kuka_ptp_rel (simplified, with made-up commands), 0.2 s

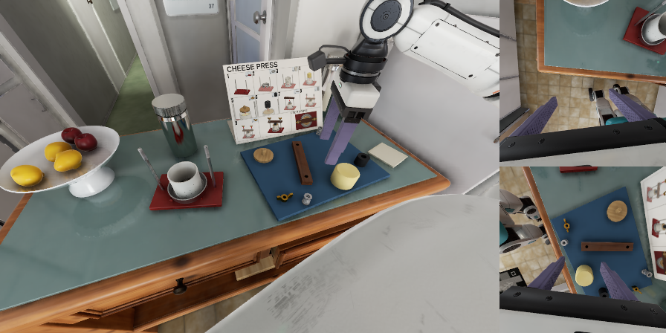R joints 104 85 -82 119 102 -108 -14, 338 -394 163, 0 1 -100, 77 -64 0, 88. L joints -22 125 45 118 -53 89 -132, 347 272 229, 0 0 -100, 0 -100 0, 128. Torso joints 386. Base. Head -31 46. Camera 139 -42 456, 59 -36 -72, -52 -86 0

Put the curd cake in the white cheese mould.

R: PTP_REL {A1 -2.13, A2 7.65, A3 -0.39, A4 0.30, A5 -2.77, A6 1.30, A7 -8.03}
